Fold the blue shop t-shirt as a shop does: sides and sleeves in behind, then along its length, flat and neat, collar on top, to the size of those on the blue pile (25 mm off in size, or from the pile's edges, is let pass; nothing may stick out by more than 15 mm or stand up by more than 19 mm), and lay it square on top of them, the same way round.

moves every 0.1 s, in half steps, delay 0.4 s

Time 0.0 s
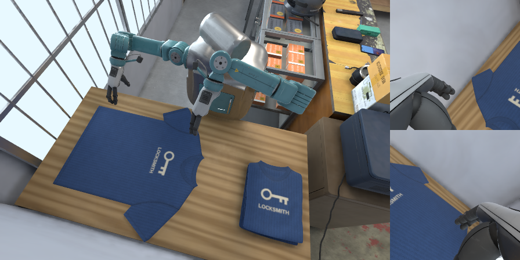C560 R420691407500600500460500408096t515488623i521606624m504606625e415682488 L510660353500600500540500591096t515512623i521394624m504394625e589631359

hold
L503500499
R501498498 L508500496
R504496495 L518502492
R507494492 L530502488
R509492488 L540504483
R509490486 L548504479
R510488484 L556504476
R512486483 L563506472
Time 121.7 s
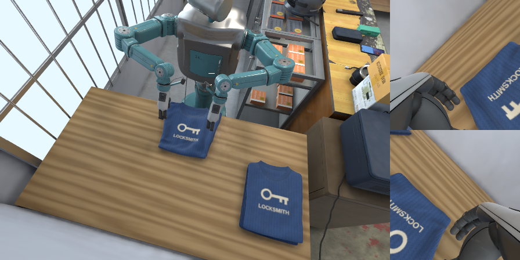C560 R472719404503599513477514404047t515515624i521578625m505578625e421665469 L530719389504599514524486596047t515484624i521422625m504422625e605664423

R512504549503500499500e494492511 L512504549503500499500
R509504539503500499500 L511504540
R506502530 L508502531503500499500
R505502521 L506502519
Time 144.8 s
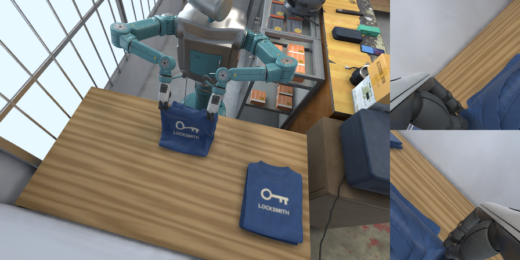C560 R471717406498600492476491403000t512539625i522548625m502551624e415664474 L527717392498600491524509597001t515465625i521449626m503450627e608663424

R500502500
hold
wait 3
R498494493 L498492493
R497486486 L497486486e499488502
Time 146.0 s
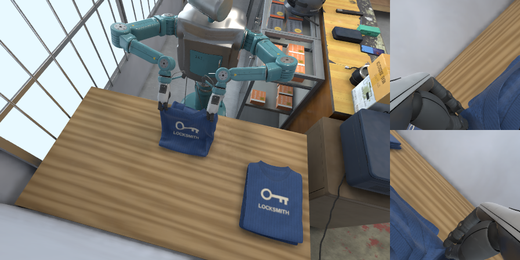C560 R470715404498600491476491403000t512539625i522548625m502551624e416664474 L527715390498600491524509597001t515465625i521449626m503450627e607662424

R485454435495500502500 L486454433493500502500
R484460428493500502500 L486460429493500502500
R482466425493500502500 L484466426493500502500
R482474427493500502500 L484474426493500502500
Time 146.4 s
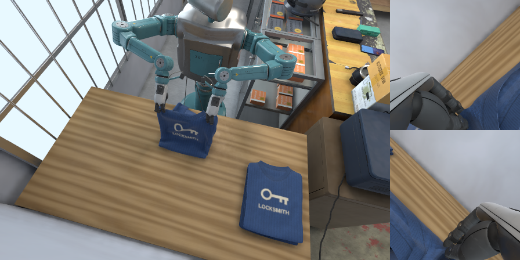C560 R468706394498599489476489404000t512539625i522548625m502551624e419660472 L525706380498599489524511596001t515465625i521449626m503450627e605659424

R483480430493500502500 L485480431493500502500e460500494
R486486439493500502500e532500477 L487486438493500502500e463498497
R487490448493500502500 L488488447493500502500e467504497
R490492462 L492492463
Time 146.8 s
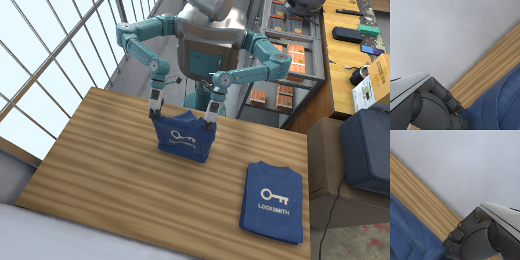C560 R464698378496599485477485404000t512539625i522548625m501551624e425659467 L522697364497599485524516596001t515465625i521449626m503450627e599658423

R494496476 L494496476
R498500489497500501500 L498498489497500501500
hold
hold
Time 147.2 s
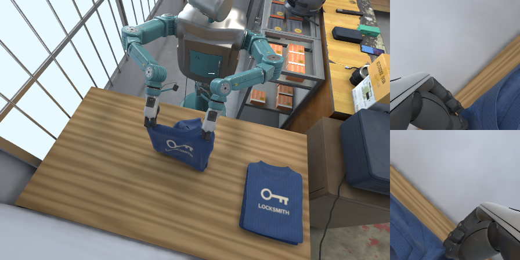C560 R461695366495598481477481405000t512539625i522548625m501551624e432659462 L519695352496598481524519595001t515465625i521449626m503450627e590658422

hold
hold
R500498500
R500496500
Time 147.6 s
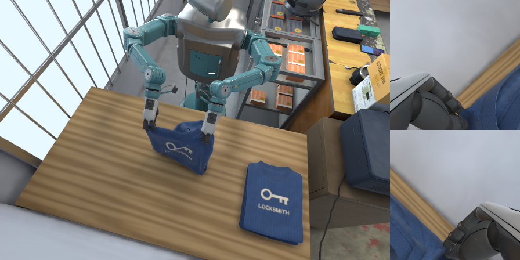C560 R461695363495598480477479405000t512539625i522548625m501551624e434660461 L518694349495598480524521595001t515465625i521449626m503450628e588659422

hold
hold
hold
hold
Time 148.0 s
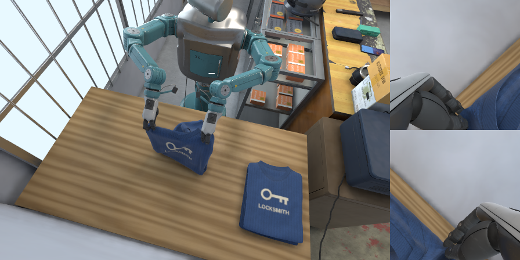C560 R461694363495598480477479405000t512539625i522548625m501551624e434660461 L518694349495598480524521595001t515465625i521449626m503450628e588659422

Lt505459479i497526486m502516490
Lt502475489i498511494m501503495
Lt500507499i500482502m500480499
Lt500526499i500471500m500471499
Lt500532500i501468499m501469499
Lt500523500i501479498m501482499
Lt500508500i500492499
Lt500501500
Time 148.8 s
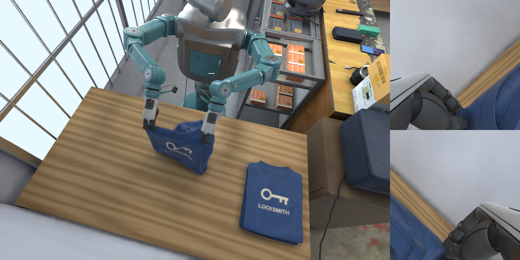C560 R461694363495598480477479405000t512539625i522548625m501551624e434660461 L518694349495598480524521595004t515463624i520445626m504444626e588659422

hold
hold
hold
hold
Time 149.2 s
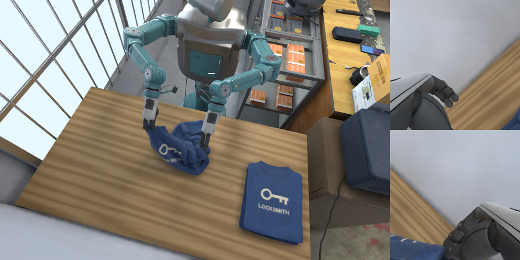C560 R461694363495598480477479405000t512539625i522548625m501551624e434660461 L518694349495598480524521595063t515493624i521414625m504415626e588659422

hold
hold
hold
L504494501503500499500
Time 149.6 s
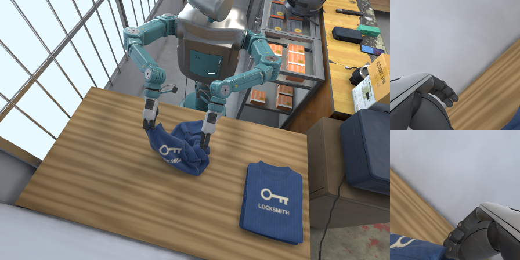C560 R461694363495598480477479405000t512539625i522548625m501551624e434660461 L518694349495598480524521595062t515492624i521414625m504415625e588659422

L509488503504500499500
L519476507507500498500
L528470510511500498500
R496500501 L534464517514500497500
